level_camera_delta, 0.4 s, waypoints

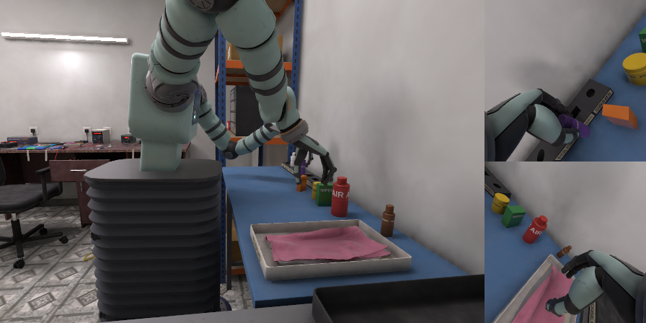R 170 157 588, 0 100 0, 100 0 8, 49, tips 12 9 104, 18 70 105, 4 70 105. L 264 211 1046, 0 100 1, -100 0 -2, 16, tips 13 -23 105, 17 -52 106, 4 -52 106. Base. Camera 308, 0 19 98, 100 -1 0

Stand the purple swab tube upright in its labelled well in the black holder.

R500500500500500500499t500500500i500500500m500500500 L559493455500509499485t501489497i500508498m500504499 B500500500
